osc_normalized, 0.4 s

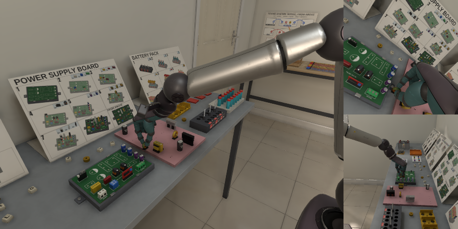R 608 144 869, 1 0 -100, 100 4 1, 0, tips 15 38 124, 16 57 125, 7 45 63, -10 42 56, -22 42 51. Base. Camera 182 515 1251, 58 -68 -45, -76 -65 2

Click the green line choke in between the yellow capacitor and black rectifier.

[0.093, 0.550, -0.004, -0.006, -0.011, -0.011, 0.99, 0.000, 0.000, 0.000, 0.000, 0.000, 0.000, 0.000, 0.000, 0.000, 0.000, 0.000, 0.000, 0.000, 0.000, 0.000, 0.000, 0.000, 0.000]
